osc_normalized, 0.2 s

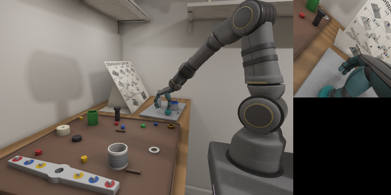R 390 -263 50, 0 0 -100, 96 -29 0, 46, tips 13 10 104, 20 68 105, 6 68 105. Base. Camera 260 514 283, 26 -94 -23, -96 -27 3

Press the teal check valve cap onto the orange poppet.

[-0.001, 0.003, -0.039, 0.000, 0.000, 0.000, -0.14, 0.000, 0.000, 0.000, 0.000, 0.000, 0.000, 0.000, 0.000, 0.000, 0.000, 0.000, 0.000]
